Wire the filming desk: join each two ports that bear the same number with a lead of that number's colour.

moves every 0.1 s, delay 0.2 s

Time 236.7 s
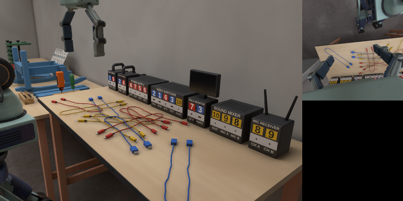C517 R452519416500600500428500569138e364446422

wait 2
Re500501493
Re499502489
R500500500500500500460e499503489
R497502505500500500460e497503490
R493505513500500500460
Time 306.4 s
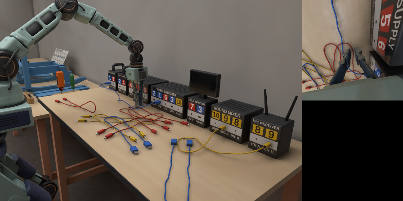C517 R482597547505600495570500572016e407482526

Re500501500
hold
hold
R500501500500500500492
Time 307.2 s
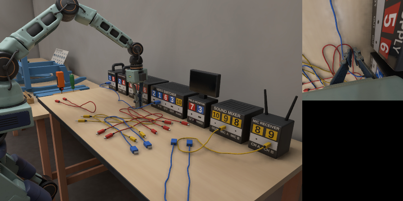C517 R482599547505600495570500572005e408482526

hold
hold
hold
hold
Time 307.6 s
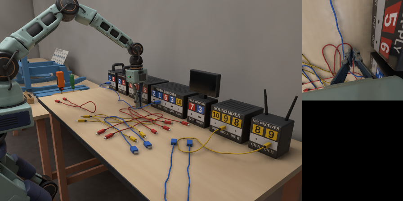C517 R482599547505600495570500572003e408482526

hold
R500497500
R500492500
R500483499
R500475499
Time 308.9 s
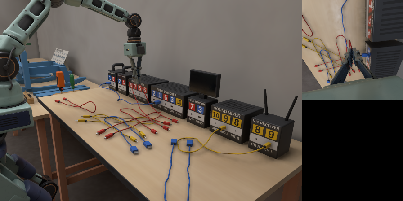C517 R481563543506600495570499572003e399468518

R495448489500500499500
R495449488500500499500
R495449488501500499500
R495449488501500499500
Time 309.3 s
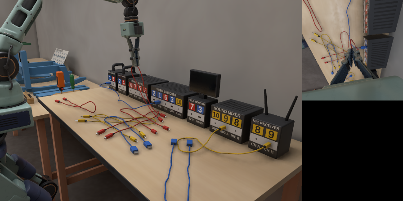C517 R479540539508600497569497572003e393461511

R495448488500500499500
R496448490500501499500
R496449491501501499500
R496451492501500498500
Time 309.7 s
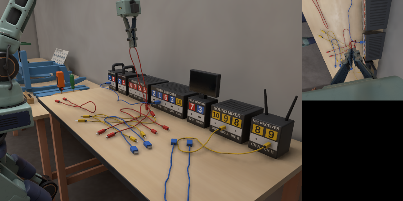C517 R477517534510599498569494572003e389456504

R497452493501500497500
R498456495502500495500
R499465496503500494500
R498472496503500493500
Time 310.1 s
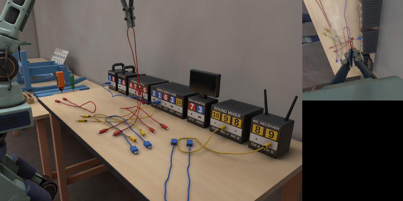C517 R476496531514599500570490571003e388455501

R499482498502500495500
R500490499501500497500
R501496500501500498500
hold
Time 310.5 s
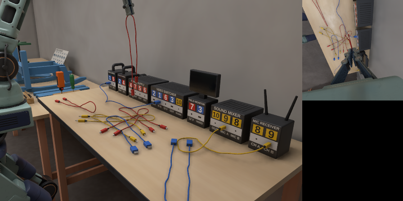C517 R475485530522597504568482571003e385453497

hold
hold
hold
hold
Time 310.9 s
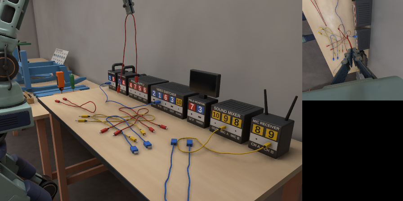C517 R475484530524597504568480571003e384452497

hold
hold
hold
hold
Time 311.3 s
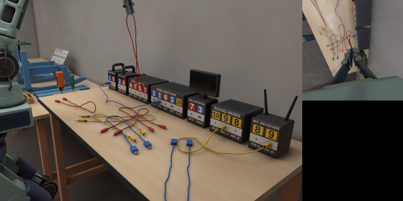C517 R475484530524597504568480571003e384452497

hold
hold
hold
hold
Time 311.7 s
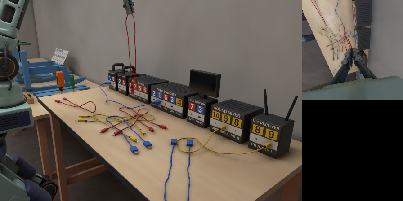C517 R475484530524597504568480571003e384452497

hold
hold
hold
hold
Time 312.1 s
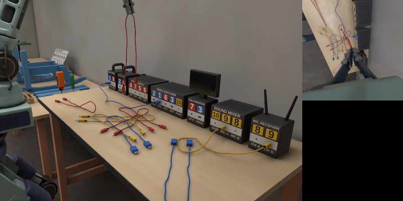C517 R475484530524597504568480571003e384452497

hold
hold
hold
hold
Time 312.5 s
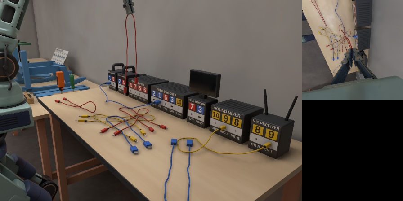C517 R475484530524597504568480571003e384452497

hold
hold
hold
hold
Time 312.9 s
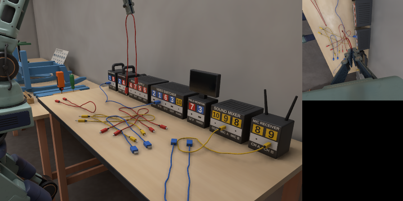C517 R475484530524597504568480571003e384452497

hold
hold
hold
hold
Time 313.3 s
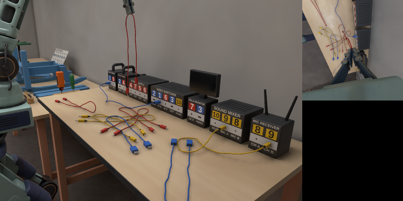C517 R475484530524597504568480571003e384452497

hold
hold
hold
hold
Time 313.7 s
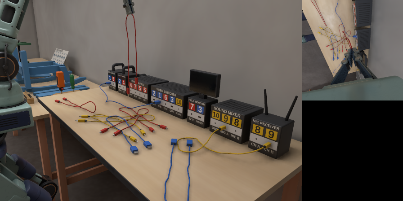C517 R475484530524597504568480571003e384452497

hold
hold
hold
hold
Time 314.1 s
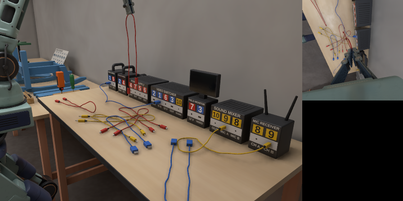C517 R475484530524597504568480571003e384452497

hold
hold
hold
hold
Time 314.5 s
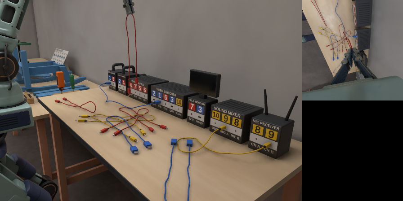C517 R475484530524597504568480571003e384452497

hold
R498500502500498500500
R495500505499497501500
R491499509499494501500
R487500513498491501500
